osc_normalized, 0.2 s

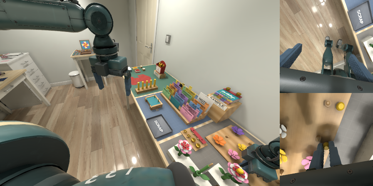R 376 -362 30, -1 0 -100, -94 33 1, 13. L 353 222 340, 0 0 -100, 0 -100 0, 110. Base. Camera 111 29 551, 74 27 -62, 34 -94 0

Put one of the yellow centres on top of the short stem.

[0.015, 0.051, 0.193, -0.001, 0.001, 0.084, 1.00, 0.000, 0.000, 0.000, 0.000, 0.000, 0.000, -1.00, 0.000, 0.000, 0.000]
